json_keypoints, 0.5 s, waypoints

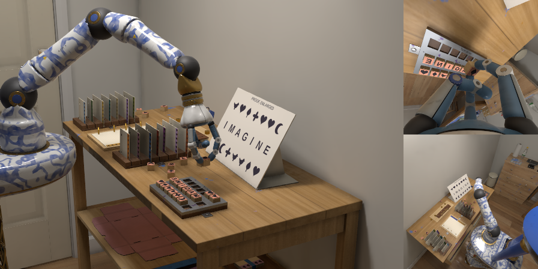R 456 -463 108, 2 -36 -93, 9 -93 36, 28, tips 0 29 102, 17 8 146, -17 8 146. Base. Camera -286 -1830 679, 45 84 -31, 88 -47 0
{"arm": {"points": [453.1, -419.7, 219.4, 453.5, -440.6, 98.9, 457.6, -485.3, 116.2], "thumb": [0.0, 28.8, 102.2], "index": [16.6, 7.6, 146.0], "middle": [-17.4, 7.9, 146.1]}, "base": [0.0, 0.0, 0.000]}

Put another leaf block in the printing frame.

{"arm": {"points": [439.2, -451.8, 167.9, 440.3, -483.5, 51.0, 440.1, -514.0, 64.0], "thumb": [0.0, 28.5, 101.3], "index": [10.0, 6.6, 143.8], "middle": [-11.4, 6.6, 144.3]}}
